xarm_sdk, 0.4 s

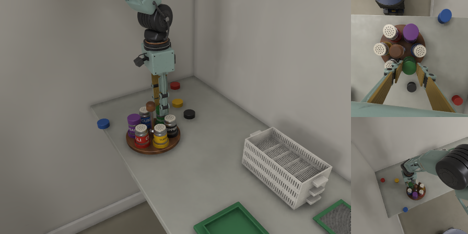R 811 259 108, 0 0 -100, 12 99 0, 49. Camera 406 -578 694, 40 72 -57, 86 -50 -3
arm.set_servo_cartesian([810.8, 258.6, 108.2, 179.8, -0.1, 173.1])
arm.set_gripper_position(234)

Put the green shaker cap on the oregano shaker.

arm.set_servo_cartesian([810.8, 258.5, 95.7, 179.9, 0.0, 173.1])
arm.set_gripper_position(190)
